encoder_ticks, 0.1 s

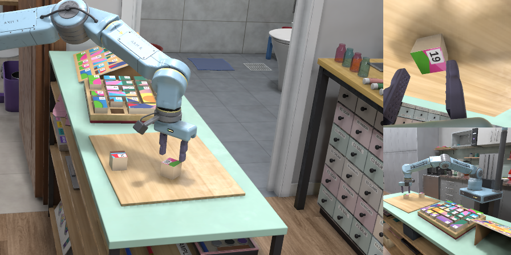R joints -5 71 -52 57 -103 -85 109, 716 -175 72, 0 0 -100, -83 55 0, 48. Torso joints 486. Base. Camera 678 -1659 763, 6 92 -39, 99 -3 10
1993,2858,1453,2697,870,1080,3285,48,486,0,0,2048

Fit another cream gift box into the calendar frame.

1996,2862,1458,2692,874,1081,3280,48,486,0,0,2048
